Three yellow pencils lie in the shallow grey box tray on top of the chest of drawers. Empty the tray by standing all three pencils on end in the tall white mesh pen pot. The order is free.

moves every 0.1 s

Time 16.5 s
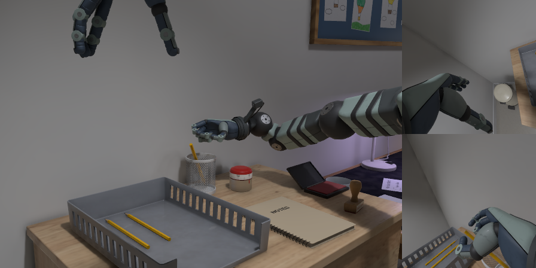C512 R504553496460523412409483537016t514519591i514560592m505536562r492533555e583539480 L480500368499600499600501493081t513510603i518411604m503411605r489410602e564460326

R504493484505496501500e502473506
R507497489504498500500e505472506
R507499490504499499500e504476504
R505498489504499500500e502476503
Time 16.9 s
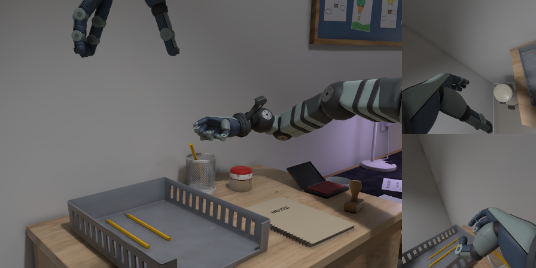C512 R506552491463529412407480532016t514519591i514560592m505536562r492533555e585527482 L480500368499600499600501493081t513510603i518411604m503411605r489410602e564460326

R504497489504499500500e500479501
R504496489504498500500e500484501
R505496489505498500500
R505496485507497500500
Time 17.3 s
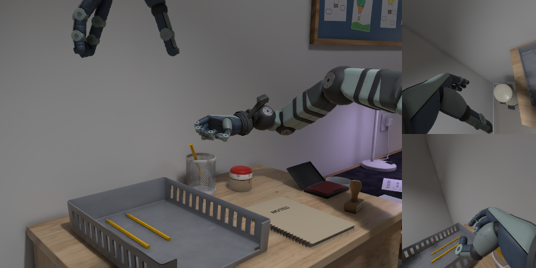C512 R507552488465533412407478529016t514519591i514560592m505536562r492533555e585518482 L480500368499600499600501493081t513510603i518411604m503411605r489410602e564460326

R504495476510495501500e494468493
R504495468514494501500e494459491
R502497465516493501500e493460488
R499500465518492501500e492465486
